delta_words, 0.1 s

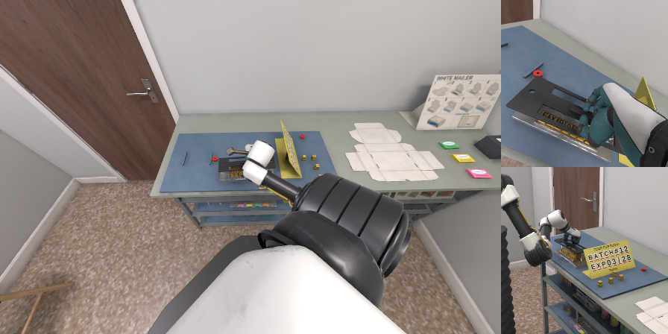R -17 600 477, -18 98 2, -2 -3 100, 2, tips 17 35 106, 18 57 109, 6 45 62, -10 43 56, -22 42 51. Base. Head -46 53. Camera 1548, 0 80 60, 100 0 0

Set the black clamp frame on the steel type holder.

R down 1 tipaway 0 close 2t501507497i501494496m500500500r500500500l501500500 B500500500
